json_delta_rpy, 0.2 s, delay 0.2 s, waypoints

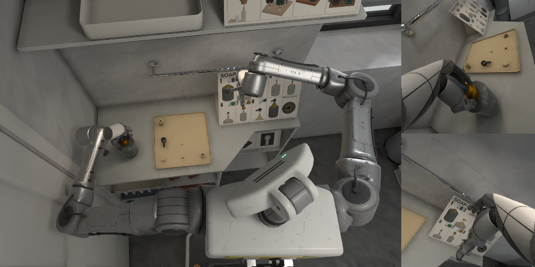R 605 8 361, 0 0 -100, 100 0 0, 104, tips 9 -10 133, 25 112 135, 7 113 135, -11 113 131. L 473 534 133, -1 2 -100, -71 70 2, 36, tips 14 -24 134, 26 -76 135, 6 -76 135, -11 -46 60. Camera -58 169 1388, 41 0 -91, 0 -100 0

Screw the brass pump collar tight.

{"right": {"position": {"x": -0.6, "y": 0.5, "z": -0.5}, "rotation": {"roll": 0.1, "pitch": 0.0, "yaw": 0.0}}, "left": {"position": {"x": 0.8, "y": -0.2, "z": 0.5}, "rotation": {"roll": -0.7, "pitch": -0.1, "yaw": -49.0}, "grip": 0.20, "thumb": {"thumb_x": 1.0, "thumb_y": -14.9, "thumb_z": -3.0}, "index": {"index_x": -1.1, "index_y": 6.1, "index_z": -1.4}, "middle": {"middle_x": 0.1, "middle_y": 5.6, "middle_z": -1.5}}}
